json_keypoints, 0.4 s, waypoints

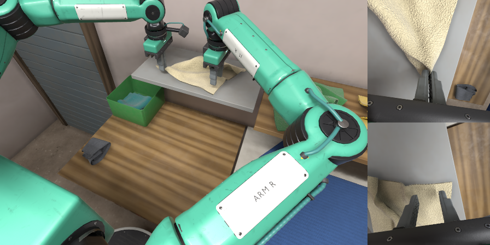R 671 -200 403, 11 -2 -99, -99 12 -11, 36. L 665 4 397, 9 -1 -100, -100 1 -9, 3. Base. Camera 119 -328 808, 60 27 -75, 41 -91 -1
{"right": {"points": [658.1, -197.6, 521.8, 698.6, -203.8, 405.6, 643.2, -197.0, 399.5]}, "left": {"points": [653.6, 5.4, 516.0, 653.4, 4.3, 395.5, 676.5, 4.1, 397.7]}, "base": [0.0, 0.0, 0.000]}

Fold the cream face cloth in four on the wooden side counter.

{"right": {"points": [646.3, -199.6, 507.8, 687.0, -206.4, 391.7, 631.7, -198.7, 385.4]}, "left": {"points": [653.7, 5.2, 515.9, 654.7, 4.1, 395.5, 675.4, 3.9, 397.5]}, "base": [-0.2, -0.1, 0.000]}
